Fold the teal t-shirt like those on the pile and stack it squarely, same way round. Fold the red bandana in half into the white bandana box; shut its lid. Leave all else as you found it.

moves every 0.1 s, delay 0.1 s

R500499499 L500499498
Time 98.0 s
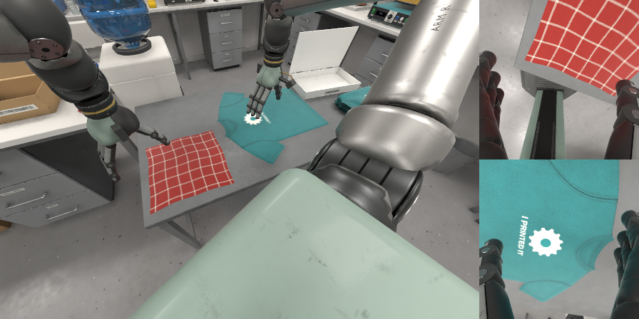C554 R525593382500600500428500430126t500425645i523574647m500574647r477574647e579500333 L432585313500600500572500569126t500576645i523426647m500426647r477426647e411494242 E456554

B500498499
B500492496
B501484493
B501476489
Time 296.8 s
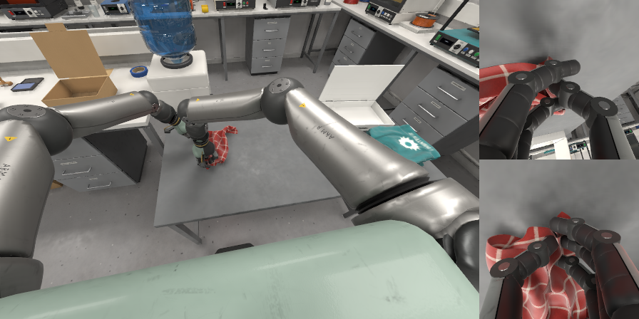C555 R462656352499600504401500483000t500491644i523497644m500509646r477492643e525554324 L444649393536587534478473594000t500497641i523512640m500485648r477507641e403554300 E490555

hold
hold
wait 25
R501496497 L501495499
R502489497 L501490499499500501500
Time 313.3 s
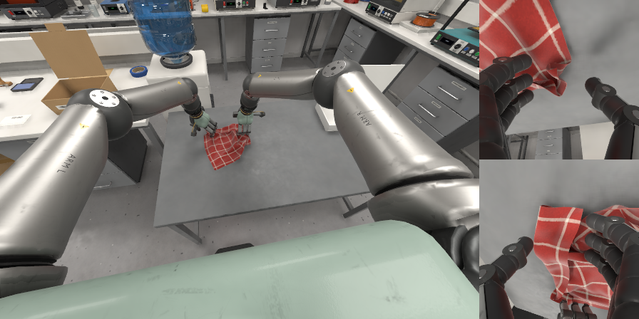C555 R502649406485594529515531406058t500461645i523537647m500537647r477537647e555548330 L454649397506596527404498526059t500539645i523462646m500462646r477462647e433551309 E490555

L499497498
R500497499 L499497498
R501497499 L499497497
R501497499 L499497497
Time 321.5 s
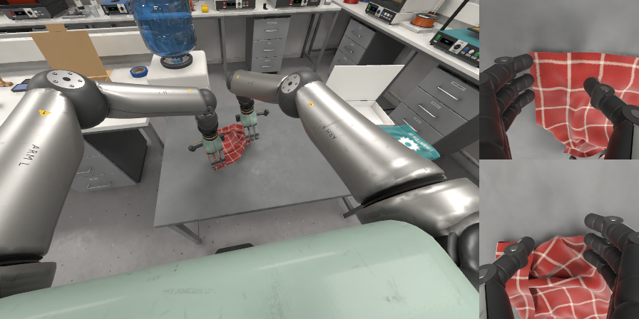C555 R513650393513599502517500401055t500463645i523536647m500536647r477536647e535552327 L471651355500600500459500591056t500537645i523464646m500464646r477464647e426543308 E490555

R502505497 L497507499
R501505497 L499507499
R501506497 L500507499
R501506497 L500507499
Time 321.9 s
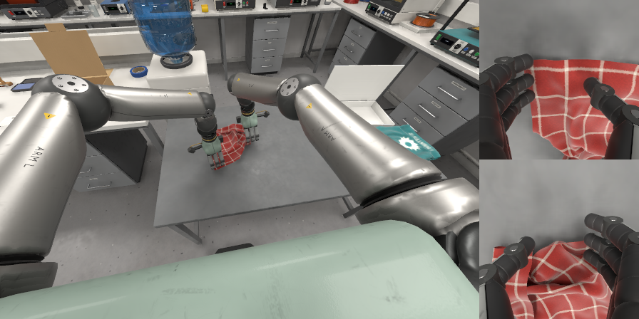C555 R514653393513599502517500401055t500463645i523536647m500536647r477536647e534554327 L470654355500600500459500591056t500537645i523464646m500464646r477464647e426545308 E490555

R501505498 L500506499
R501504498 L500504499
R501503497 L500503499
hold
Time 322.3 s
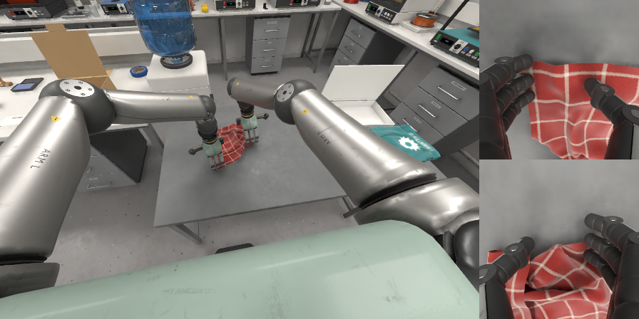C555 R514656394514599502517500401055t500463645i523536647m500536647r477536647e533557327 L470657356500600500459500591056t500537645i523464646m500464646r477464647e427546308 E490555

hold
hold
hold
Lt500497500i500503500m500503500r500503500
Rr500501500 L500502498501499501500t500495500i500505500m500505500r500505500
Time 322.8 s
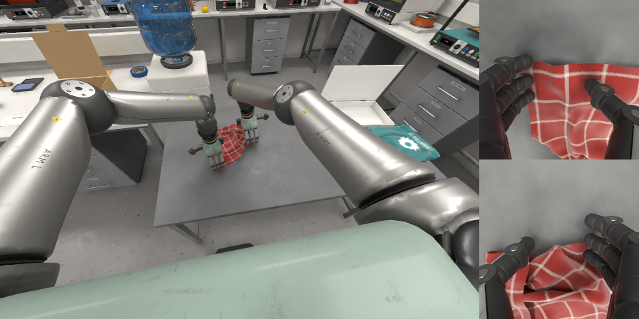C555 R514656394513599502517500401055t500463645i523536647m500536647r477535647e533557327 L470657356501600499459501591055t500537645i523464646m500464646r477465646e427547308 E490555

hold
Lt500495500i500505500m500504500r500505500
Lt500495500i500505500m500504500r500505500
Lt500495500i500505500m500504500
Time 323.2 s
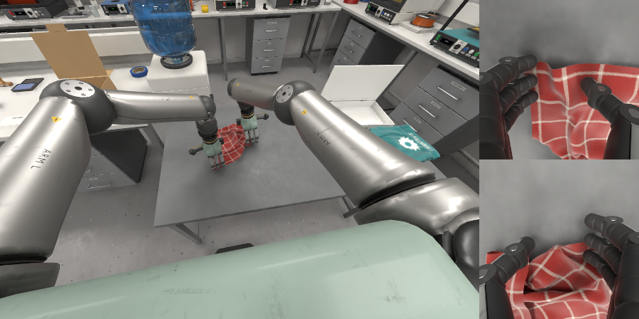C555 R514656394513599502517500401055t500463645i523536647m500536647r477535646e533557327 L470657356500600500458500591046t500532645i523469646m500469646r477470646e426547308 E490555

Lt500495500i500505500m500504501r500504501
Lt500495500i500505500m500504501r500504501
Lt500494500i500505500m500504500r500504500
L499503499t500495500i500505500m500505500r500505500
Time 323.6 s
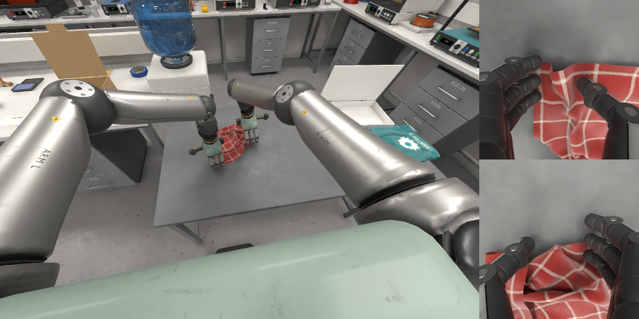C555 R514656394513599502517500401055t500463645i523536647m500536647r477535646e533557327 L470657356500600500458500591036t500527645i523475646m500473646r477474647e426547308 E490555

Lt500495500i500505500m500505500r500505500
Rr500502501 Lt500495500i500505500
Lt500494500i500505500m500504500r500504500
Li500505500m500504500r500504500
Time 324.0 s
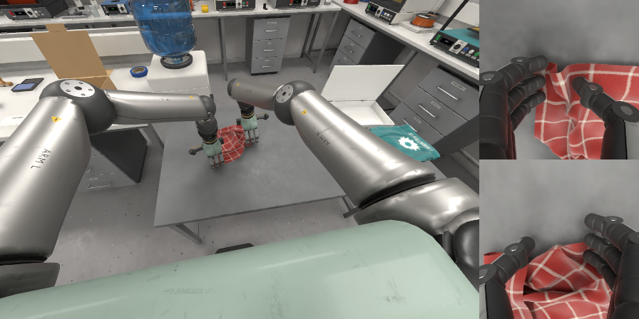C555 R514656394513599502517500401055t500463645i523536647m500536647r477535647e533557327 L470657356500600500458500591027t500523645i523481646m500478646r477479646e426547308 E490555

Lt500494499i500505500m500504500r500504500
Li500505500m500504500r500504500
Lt500495500i500505500m500504501r500504501
Lt500496500i500504500
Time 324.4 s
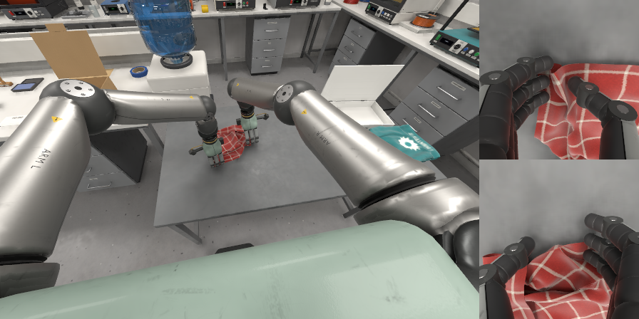C555 R514656394513599502517500401055t500463645i523536647m500536647r477536647e533557327 L470657356500600500458500591017t500518645i523486646m500483646r477483646e426547308 E490555

Lt500496500i500504500m500504500r500504500
Lt500495500i500505500m500504500r500504500
Lm500504500r500504500
Lt500496500i500505500m500504500r500504500
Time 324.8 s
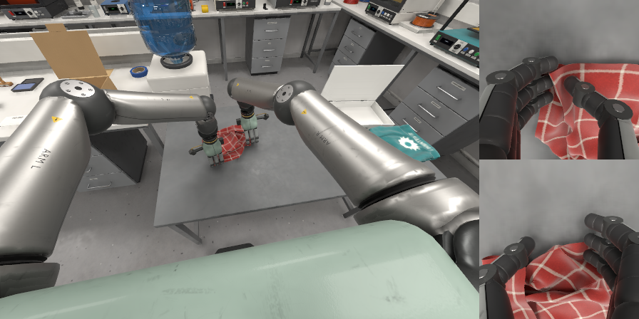C555 R514656394513599502517500401055t500463645i523536647m500536647r477536647e533557327 L470657356500600500458500591008t500513645i523491646m500488646r477488646e426547308 E490555

Lt500495500i500505500m500504500r500504500
Li500505500r500504500
Lt500495500i500505500m500504500r500504500
Lt500495500i500505500r500504500
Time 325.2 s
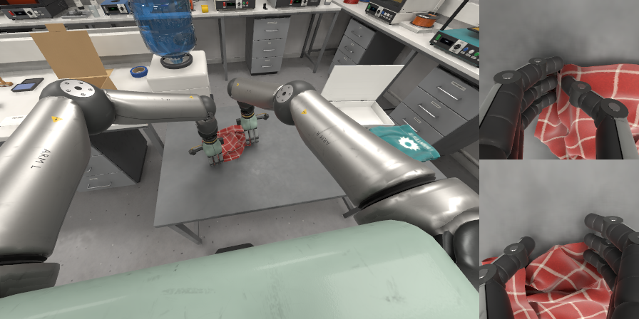C555 R514656394513599502517500401055t500463645i523536647m500536647r477536647e533557327 L470657356500600501458499591001t500510645i523496647m500491646r477492646e426546308 E490555

Lt500495500m500504500r500504500
Lt500494500m500505500r500504501
Lt500499499m500501500r500504500
Lt500497499m500502499r500501500
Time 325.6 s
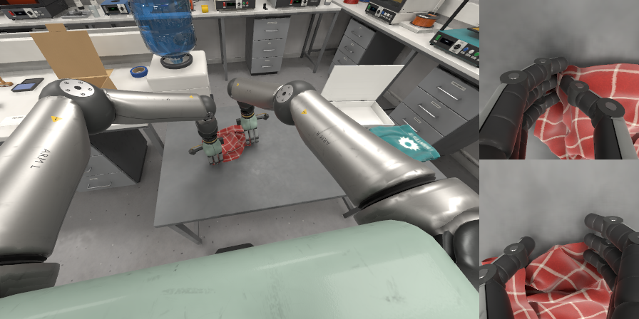C555 R514656394513599502517500401055t500463645i523536647m500536647r477536647e533557327 L470656356500600501458499591001t500509646i523500647m500491647r477497647e426546308 E490555

Lt500488494i500505498m500507497r500504497
Lt500479489i500509495m500512495r500508495
Lt500473484i500512493m500516493r500512494
Li500509495r500509496
hold
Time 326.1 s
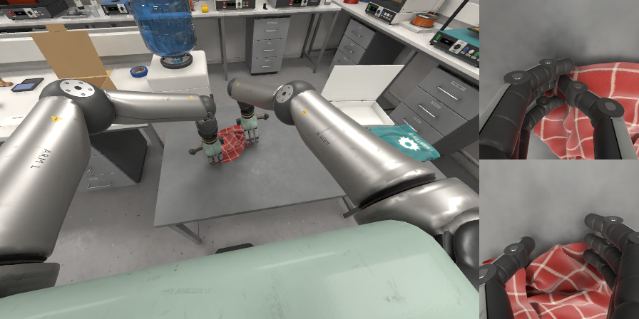C555 R514656394513599502517500401055t500463645i523536647m500536647r477536647e533557327 L470656356500600501458499591000t500506645i523510641m500489647r477505642e426546308 E490555

Lt500477486i500501500r500502499
hold
Rr500502500
hold
hold
Rr500501500
hold
hold
hold
hold
hold
hold
hold
Rr500501501
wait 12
R502501497
R504501496e501506500
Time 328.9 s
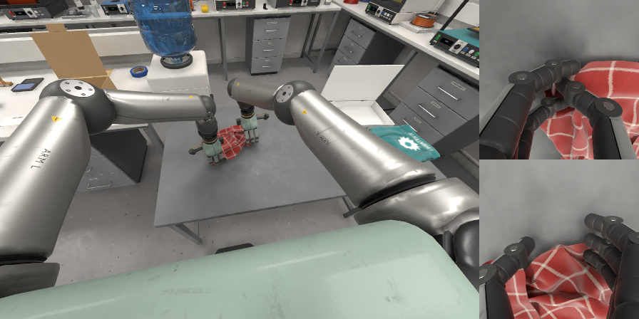C555 R514656393513599502517500401055t500463645i523536647m500536647r477536647e533557327 L470656356500600501458499591000t500504644i523512641m500488647r477508641e427546308 E490555

R506502496r500502500
R507502495
R508502495
R510502494
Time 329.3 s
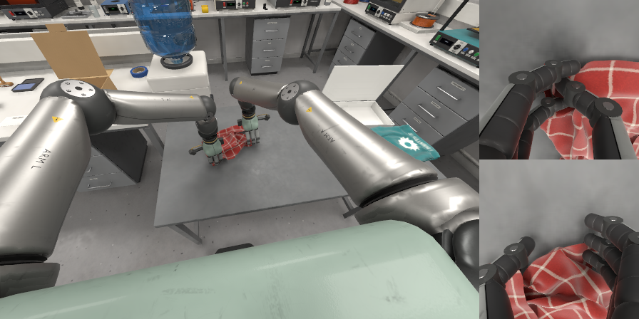C555 R516656393513599502517500401055t500463645i523536647m500536647r477535646e537556328 L470657356500600501458499591000t500504644i523512641m500488647r477508641e427547308 E490555

R512502493r500503501
R513501493
R514501493r500504502
R515502491
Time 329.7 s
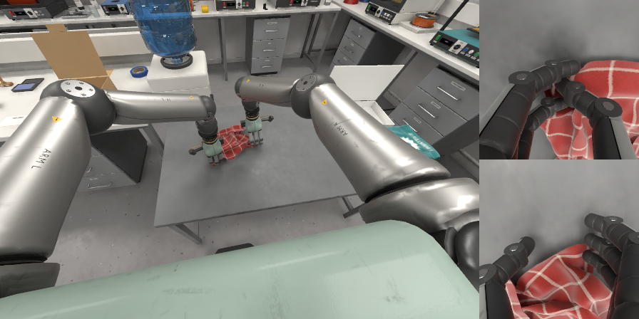C555 R520656391513599502517500401055t500463645i523536647m500536647r477535646e546553330 L470657356500600501458499591000t500504644i523512641m500488647r477508641e426547308 E490555

R516502490500500499500
R515502490r500504501
R514503489
R515503486r500505501
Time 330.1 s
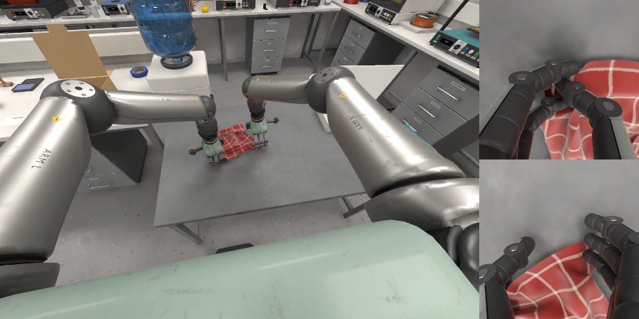C555 R526656387513599502517500401055t500463645i523536647m500536647r477535646e555550331 L470657356500600501458499591000t500504644i523512641m500488647r477508641e427547308 E490555

R515503483
R514503482
R514503481
R512503483r500506502
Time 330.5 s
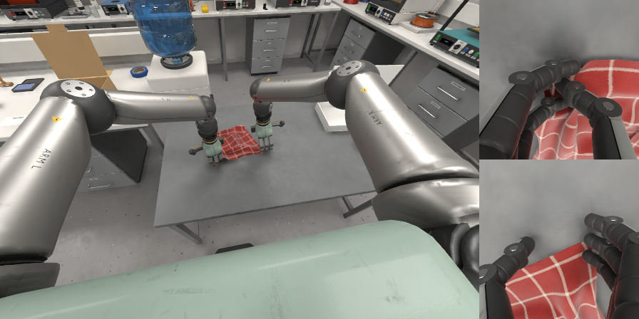C555 R531656381513599502517500401055t500463645i523536647m500536647r477534646e566547331 L469657356500600501458499591000t500504644i523512641m500488647r477508641e426547308 E490555

R510503486
R506502490r500507502
R504501494
R502498498
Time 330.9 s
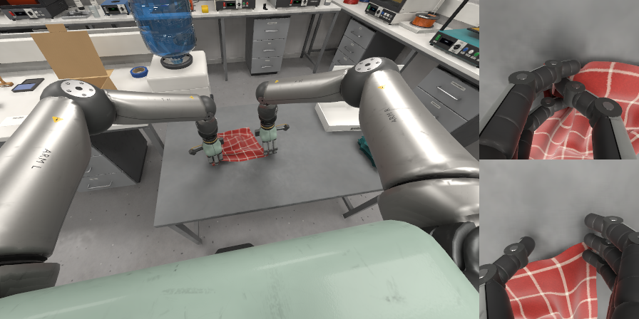C555 R534656376513599502517500401055t500463645i523536647m500536647r477535647e571546330 L469657356500600501458499591000t500504644i523512641m500488647r477508641e426547308 E490555

R500493499
R499489499r500503500
R498487499r500497499
R498487499500500500500r500495499
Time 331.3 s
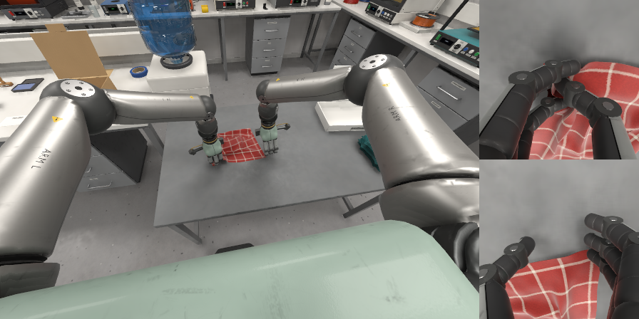C555 R535653376514599502517500401055t500463645i523536647m500536647r477541648e571544330 L469657356500600500458499591000t500504644i523512641m500488647r477508641e426547308 E490555

R497488499r500496499
hold
hold
hold
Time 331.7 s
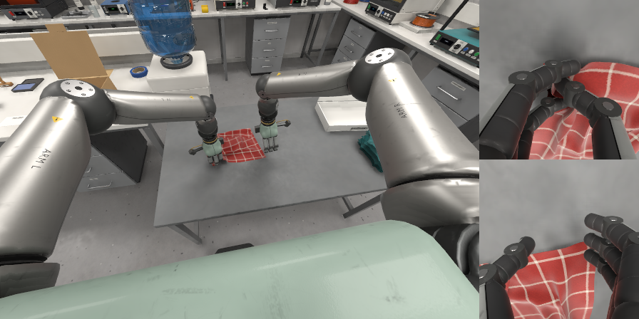C555 R534649376514599502517500401055t500463645i523536647m500536647r477536647e572542329 L469657356500600500458499591000t500504644i523512641m500488647r477508641e426547308 E490555

hold
R499499499
R498499500
hold
hold
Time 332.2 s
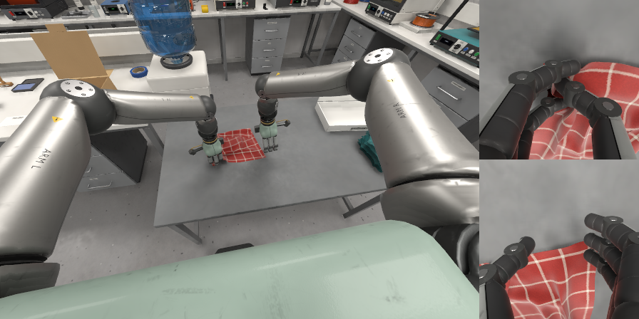C555 R533649376514599502517500401055t500463645i523536647m500536647r477536647e571542330 L469657356500600500458499591000t500504644i523512641m500488647r477508641e426547308 E490555

R500500499
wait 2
R496499498500499501500
R492499496499497503500
R490500495499496504500
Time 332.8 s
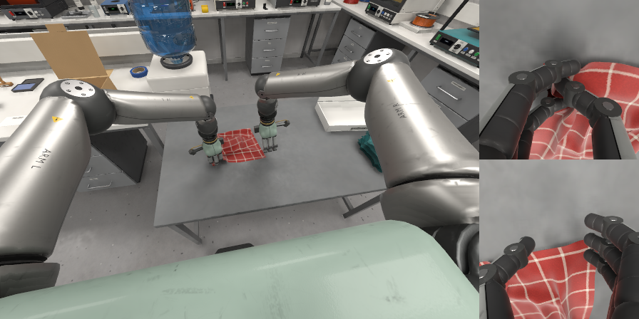C555 R532649375512599502519500402055t500463645i523536647m500536647r477536647e571542329 L469657356500600500458499591000t500504644i523512641m500488647r477508641e426547308 E490555

R490500495499496505500
R489501495499496505500
R490501495499496504500
R490502495499497504500
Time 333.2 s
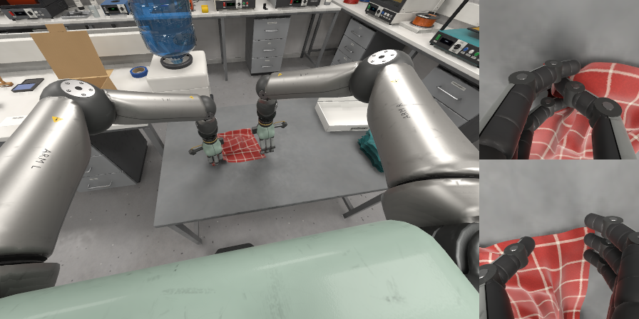C555 R527650373505600501525500403055t500463645i523536647m500536647r477536647e573543329 L469657356500600500458499591000t500504644i523512641m500488647r477508641e426547308 E490555

R490502495499497504500
R491503495500497503500
R493503496500498502500
R495505497
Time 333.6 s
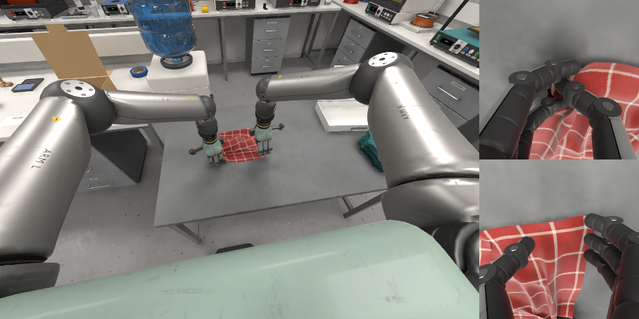C555 R524651372500600500529500404055t500463645i523536647m500536647r477536647e574544329 L469657356500600500458500591000t500504644i523512641m500488647r477508641e426547308 E490555

R496507498
R497508498
R498508498
R499507499
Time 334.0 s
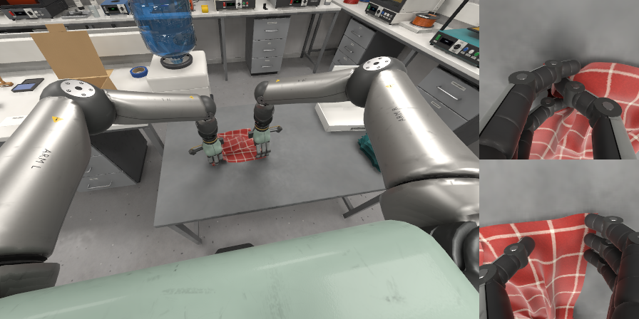C555 R522655371500600500529500404055t500463645i523536647m500536647r477536647e572547330 L469657356500600500458500591000t500504644i523512641m500488647r477508641e426547308 E490555

R500506499
R500505499
R500504499
Rr500499500
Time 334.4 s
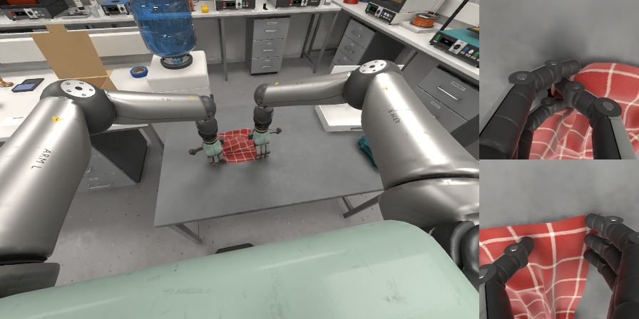C555 R522656371500600500529500404055t500463645i523536647m500536646r477536646e572548330 L469657356500600500458499591000t500504644i523512641m500488647r477508641e426547308 E490555

R500504499
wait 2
Rt500504500i500496500m500497500r500497500
Rt500505500i500495500m500495500r500495500
hold
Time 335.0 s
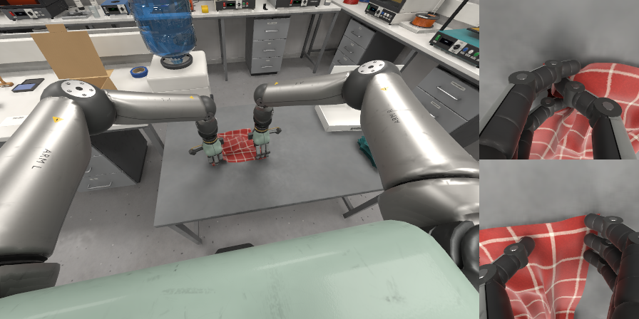C555 R522656372500600499529499404054t500464645i523534647m500535646r477535646e572548330 L469657356500600500458499591000t500504644i523512641m500488647r477508641e426547309 E490555

Rt500505499i500495500m500495500r500496500
Rt500505499i500495500m500496500r500496500
Rt500505500i500495500m500496500r500496500
Rt500504500i500495500m500496500
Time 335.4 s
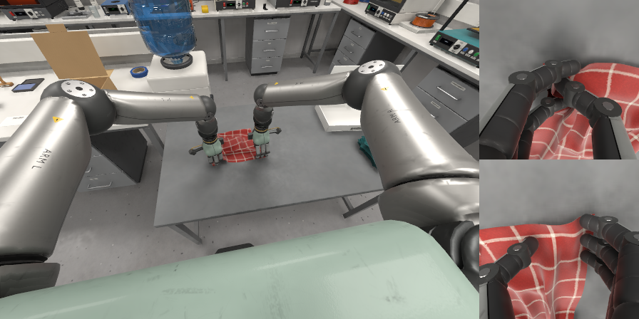C555 R522656371500600499529499404044t500469645i523529646m500530646r477531646e572548330 L469657356500600500458499591000t500504644i523512641m500488647r477508641e426547309 E490555

Rt500504500i500496500m500496500r500496500
Rt500505500i500496500m500496500
Ri500496501m500496501r500496501
Rt500504500i500496500m500496501
